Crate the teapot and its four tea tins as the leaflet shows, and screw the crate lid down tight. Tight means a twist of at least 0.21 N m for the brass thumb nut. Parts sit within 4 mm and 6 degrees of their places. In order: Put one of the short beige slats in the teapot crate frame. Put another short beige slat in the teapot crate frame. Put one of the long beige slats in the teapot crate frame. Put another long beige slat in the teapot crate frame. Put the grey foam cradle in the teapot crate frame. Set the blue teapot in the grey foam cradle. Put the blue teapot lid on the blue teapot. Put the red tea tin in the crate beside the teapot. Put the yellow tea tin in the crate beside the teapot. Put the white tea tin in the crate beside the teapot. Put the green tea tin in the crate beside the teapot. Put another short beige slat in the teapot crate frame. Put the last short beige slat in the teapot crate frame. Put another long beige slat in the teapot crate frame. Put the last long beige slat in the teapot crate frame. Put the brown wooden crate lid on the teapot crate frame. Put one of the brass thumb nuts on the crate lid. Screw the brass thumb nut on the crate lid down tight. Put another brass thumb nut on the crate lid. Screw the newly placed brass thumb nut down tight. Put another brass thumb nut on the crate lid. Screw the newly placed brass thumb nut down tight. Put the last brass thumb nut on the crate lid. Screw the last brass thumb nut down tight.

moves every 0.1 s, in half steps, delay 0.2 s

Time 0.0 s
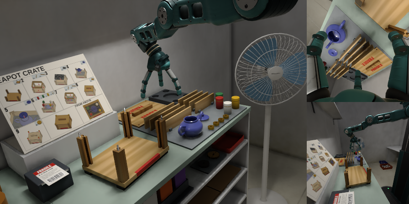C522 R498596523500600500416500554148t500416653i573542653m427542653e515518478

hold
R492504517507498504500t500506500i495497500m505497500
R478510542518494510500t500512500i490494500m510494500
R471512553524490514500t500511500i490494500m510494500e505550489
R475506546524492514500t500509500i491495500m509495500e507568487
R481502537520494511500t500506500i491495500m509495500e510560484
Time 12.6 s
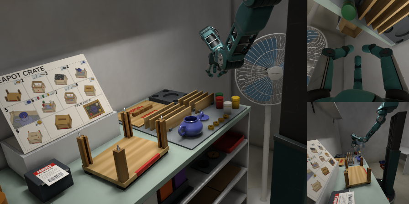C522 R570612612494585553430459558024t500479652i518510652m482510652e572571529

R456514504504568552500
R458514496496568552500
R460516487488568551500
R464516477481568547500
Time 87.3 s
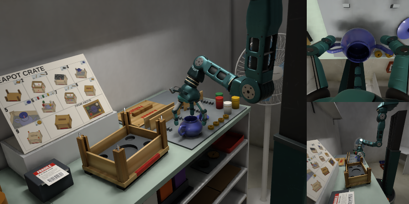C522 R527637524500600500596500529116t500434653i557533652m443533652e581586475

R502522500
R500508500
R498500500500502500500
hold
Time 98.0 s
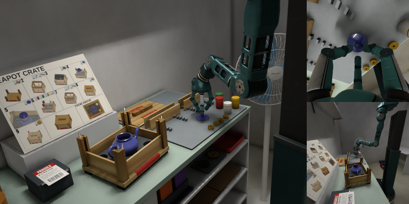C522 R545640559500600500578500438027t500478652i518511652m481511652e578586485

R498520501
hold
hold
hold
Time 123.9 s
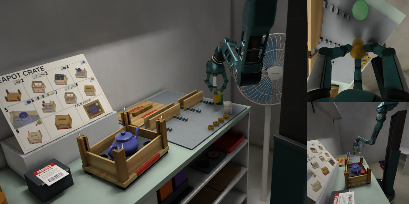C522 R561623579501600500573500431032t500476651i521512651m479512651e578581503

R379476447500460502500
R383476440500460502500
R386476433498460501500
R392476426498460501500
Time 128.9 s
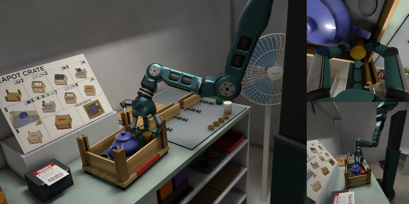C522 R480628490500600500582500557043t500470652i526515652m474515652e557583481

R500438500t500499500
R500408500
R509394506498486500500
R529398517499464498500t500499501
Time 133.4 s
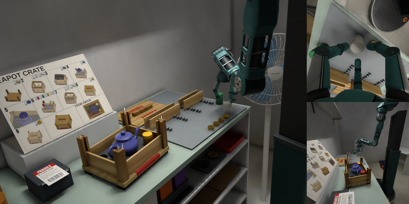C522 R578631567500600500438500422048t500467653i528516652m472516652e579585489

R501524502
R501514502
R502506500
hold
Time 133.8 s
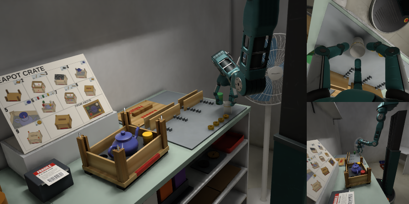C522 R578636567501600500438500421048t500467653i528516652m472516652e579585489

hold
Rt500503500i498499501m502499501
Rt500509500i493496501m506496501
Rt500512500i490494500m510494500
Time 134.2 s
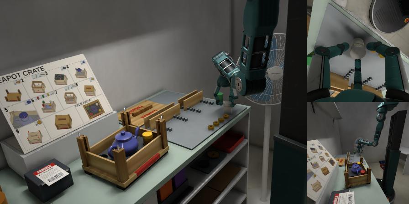C522 R579636567501600500438500422047t500468653i528516652m473516652e579585489

Rt500508497i490494496m510494496
Rt500516493i480488489m521488489
Rt500521489i474485484m527485484
hold
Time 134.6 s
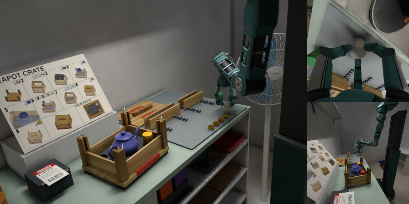C522 R579636567501600500438500422033t500476652i522513652m478513652e579585489

Rt500521490i474485485m527485484
R498496500i473485484
R496478501t500522489i473484483m528484483
R487458503500496500500i472484483
R451452509500482500500t500523488i472483482m529483481
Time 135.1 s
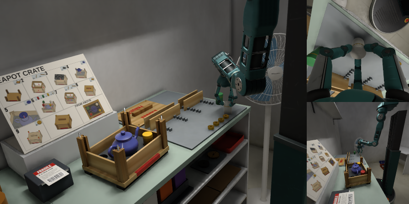C522 R578636567501600500438500422032t500476652i522512652m478512652e579585489

R410456514500470500500i471483482
R385460510500462500500t500524488i470483481m530483481
R376464504500460500500t500525487i468482479m532482479
R374466495498460501500t500527485i467481477m533481477
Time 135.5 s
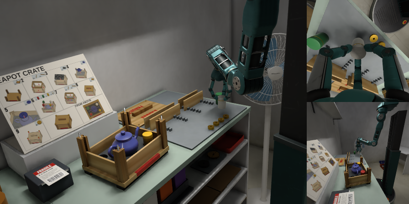C522 R562625569501600501454501411032t500477652i521512652m479512652e575584493

R376464488498460501500i466480476m534480476
R378464478500460502500
R380466470500460502500
R381466462500462502500
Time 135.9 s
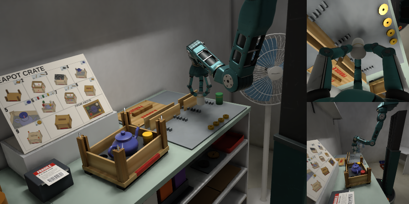C522 R539619568501600500478500402032t500477651i521512652m479512652e566582497

R383466456500462500500
R387464449500462500500
R390466444500464502500
R394466436500464502500
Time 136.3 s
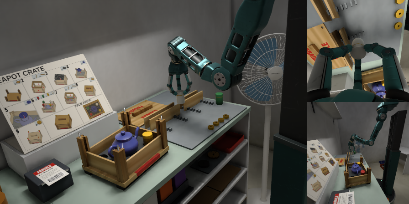C522 R514612559501600501506501400032t500477651i521512652m479512652e556579498

R397464429498464501500
R403464422498464501500
R408466417500464500500
R414466412500464500500
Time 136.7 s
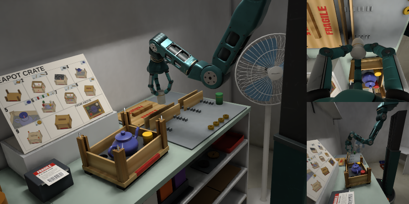C522 R492604545501600500532500405032t500477651i521512652m479512652e546575496

R417466407500466502500
R421474399498466501500
R427488397498466500500
R438520404500468500500
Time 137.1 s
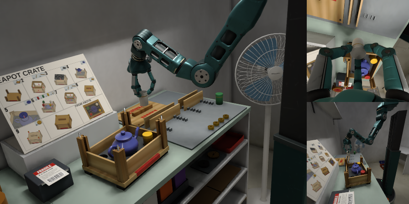C522 R472597524501600501558500418032t500477651i521512652m479512652e536572490

R452556417500474502500
R472592444498484501500
R489608475498492501500
R499596494
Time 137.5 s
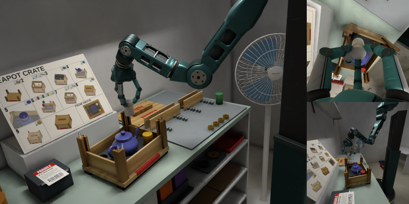C522 R461604507501600501572500430032t500477651i521512652m479512652e534572482

R502566500500500502500
R501534502
hold
hold
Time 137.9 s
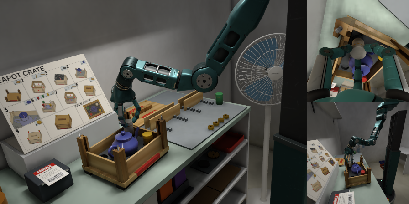C522 R461621505501600500573500432032t500477651i521512652m479512652e537574482

R502500500
hold
hold
R500508502
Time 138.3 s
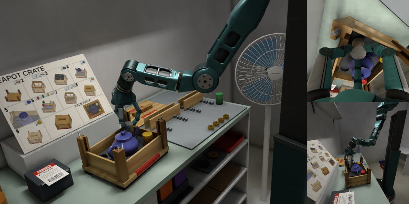C522 R461622505501600501573500432032t500477651i521512652m479512652e538574482

R500514502
R500514502
R500508502500500502500
R500506500
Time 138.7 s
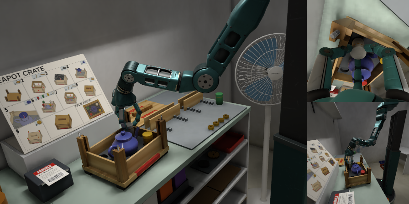C522 R461624506501600500573500432032t500477651i521512652m479512652e538574482

hold
R502502499
R502504500
R500512500
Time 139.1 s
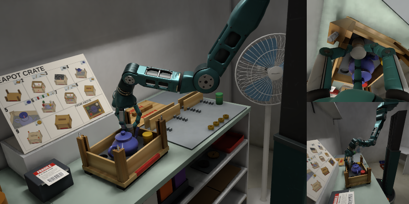C522 R461625506500600500573500432032t500477651i521512652m479512652e538574482

R500520502
R500516502
hold
hold
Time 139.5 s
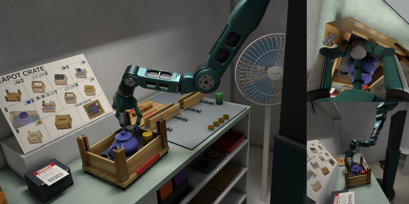C522 R461628506500600500573500432032t500477651i521512652m479512652e539575482

Rt500521490i473485484m527485484
Rt500507497i490494496m510494496
Rt500499500i500500501m500500501
Rt500499500i501501500m499501500
R500502500t500499500i501501500m499501500
Rt500498499i501501499m499501499
Rt500495500i504502500m496502500
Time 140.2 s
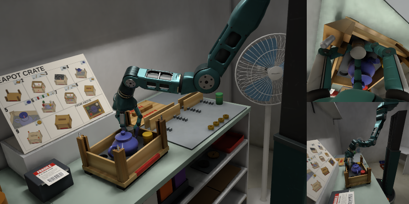C522 R461628506500600500573500432037t500474652i524514652m476514652e539575482

Rt500494501i505503500m495503500
Ri504502500m497502500
hold
R500496500
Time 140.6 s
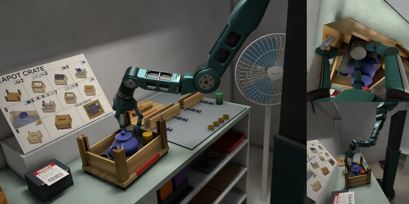C522 R461628506500600500573500432047t500469652i528516652m472516652e539575482

R500478500
R500456500
R500424502
R502402509500504500500
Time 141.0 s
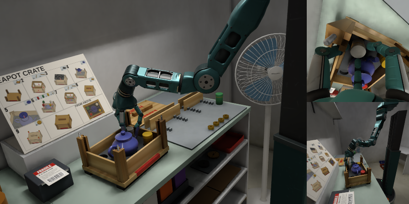C522 R461622506500600500573501432048t500468653i528516652m472516652e538574482

R510402537500512498500
R519418568500522498500
R531456597500532500500
R541490614500540500500
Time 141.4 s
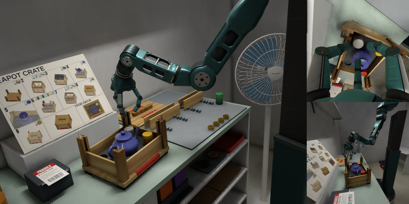C522 R463605513500600501567501426048t500468653i528516652m472516652e535572485

R552512619499542498500
R560518614500542498500
R565522610500542500500
R568522606502540500500
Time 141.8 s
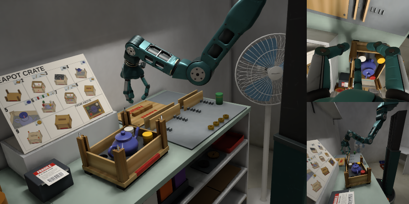C522 R473605537500600500543500410048t500468653i528516652m472516652e537571495

R575522604502540500500
R580522599502540500500
R585522594500542500500
R590522589500542500500
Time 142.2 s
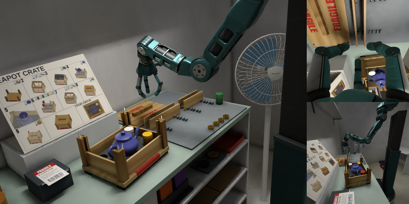C522 R489610559500600500514500401048t500468653i528516652m472516652e542571503

R596522584500542498500
R599522578502540499500
R603520571502540500500
R608522566500542500500
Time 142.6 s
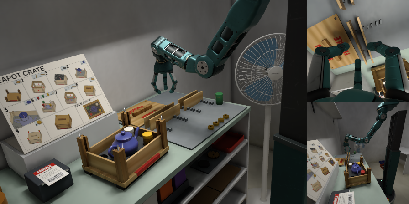C522 R508615577500600500484500401048t500468653i528516652m472516652e549570511

R611522561500542498500
R612520555500540498500
R616522548500540498500
R619522544500542500500
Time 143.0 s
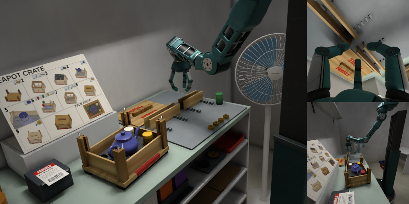C522 R535620591500600500452499412048t500468653i528516652m472516652e557570518

R623522537502542500500
R623520529502540499500
R623522520500540498500
R613524516500538498500
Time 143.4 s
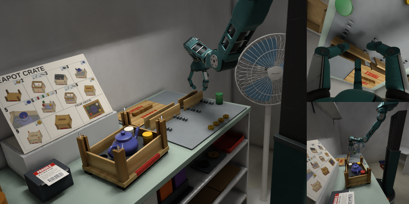C522 R557624598499600500430500428048t500468653i528516652m472516652e566570522

R582528509500528498500
R544530504500516498500
R516520502
hold
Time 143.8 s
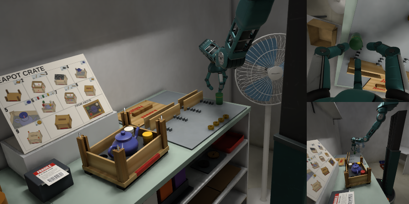C522 R575630600500600500417500444048t500468653i528516652m472516652e572569525

R498500500500500500500
hold
R500502500
R500512500
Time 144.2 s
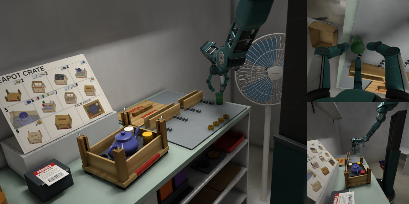C522 R576631600500600500416500445048t500468653i528516652m472516652e572568526

R500522500
R500526500
R500524500
R498514501
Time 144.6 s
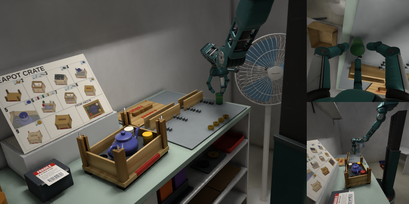C522 R576635600500600500417500445048t500468653i528516652m472516652e572568526

hold
R500500500
hold
hold
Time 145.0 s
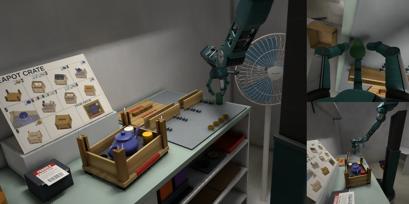C522 R576636600500600500417500445048t500468653i528516652m472516652e572568526

hold
Rt500506500i496498500m504498500
Rt500511500i491495500m509495500
Rt500511500i490495500m510494500
Rt500506500i496498500m504498500
Rt500506497i494496497m507496497
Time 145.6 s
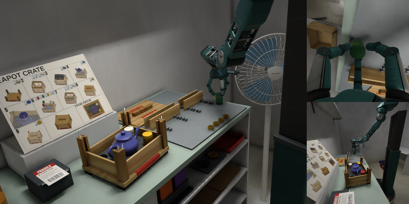C522 R576636600500600500417500445036t500475653i524514652m477513653e572568526

Rt500517491i480488489m521488488
Rt500527485i469482479m532481478
Rt500529483i466480476m535480475
Rm535480475
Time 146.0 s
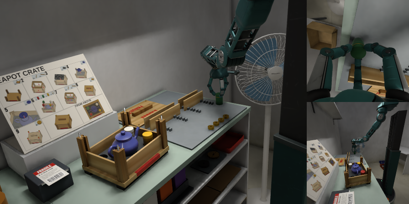C522 R576636600500600500417500445033t500477652i522513652m478513652e572568526

Rt500528484
R498486500
R498464501500498500500
R475446500500492500500
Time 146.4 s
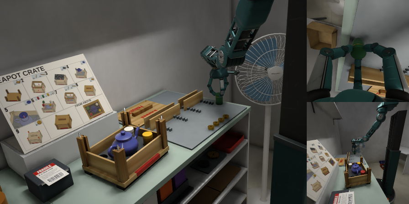C522 R576636600500600500416500445032t500478652i521512651m478513652e572568526

R438434500500480500500
R404434498500472500500
R384440496498466500500
R376450488498464500500
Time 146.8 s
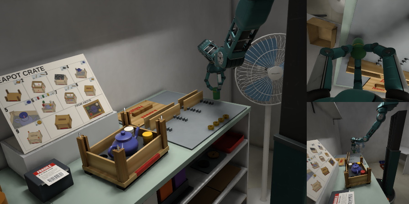C522 R564623600500600500424500435032t500478652i521512651m478513652e568568525

R375458481500462500500
R375466473500462502500
R376470467500462502500
R378472459500464502500
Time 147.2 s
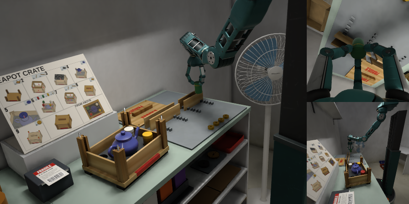C522 R541615597500600500442500419032t500478652i521512651m478513652e557566523

R379470454500464500500
R381472448500464500500
R382472442500462502500
R388472435500462502500
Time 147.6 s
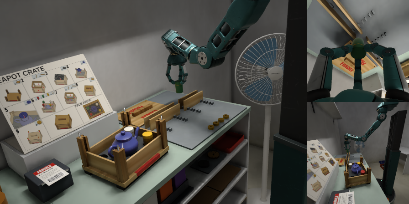C522 R516608589501600500465500406032t500478652i521512651m478513652e546564519

R393470430500464502500
R397470423500464500500
R398472419500464500500
R403472414498464501500
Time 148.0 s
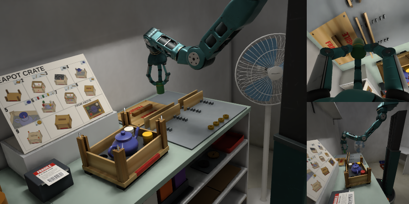C522 R492602575500600500492500400032t500478652i521512651m478513652e536562513

R408472409498464501500
R413472404500464502500i466482478
R418470401500464500500i466482478
R424472396500466500500i466482478
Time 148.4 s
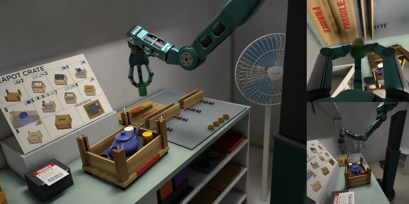C522 R472597556500600500518500402032t500478652i521512651m478513652e527559505

R429474391500466502500i466482478
R432482388498464501500i466482478
R438490385498464500500i466482478
R445508383500466500500i466482478
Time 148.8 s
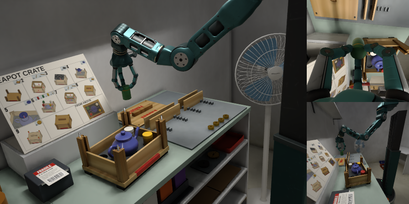C522 R456591534500600500543500410032t500478652i521512651m478513652e520557495

R452524380500466502500i466482478
R458536379500466502500i466482478
R464542381498466500500t500527485i466482477m536480474
R470546380498468500500i466482477
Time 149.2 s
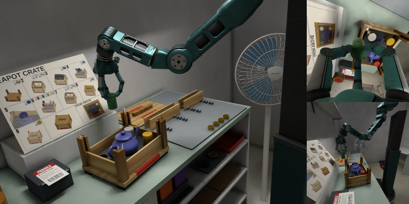C522 R444594509500600500564500423032t500478652i521512651m478513652e517557483

R475544379500468502500i466482477
R483558389500470502500i466482478
R489580413500476502500i466482478
R496586446498486501500i466483477
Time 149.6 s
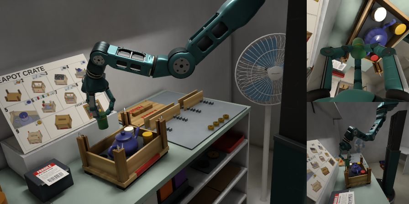C522 R438603483500600500581500441032t500478652i521512651m478513652e517557472

R499572477i466483477
R499548498i466483477
Ri466483478
Ri466483478
